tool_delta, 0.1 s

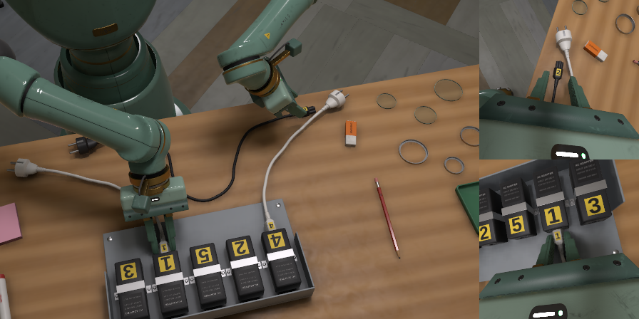R -117 940 411, 13 83 -54, -97 1 -22, 20. L 139 922 725, 57 80 19, 32 0 -95, 38. Camera 1768, 2 84 54, 100 -2 0

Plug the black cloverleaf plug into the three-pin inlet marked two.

R500500498500500500480 L499500506500500500489
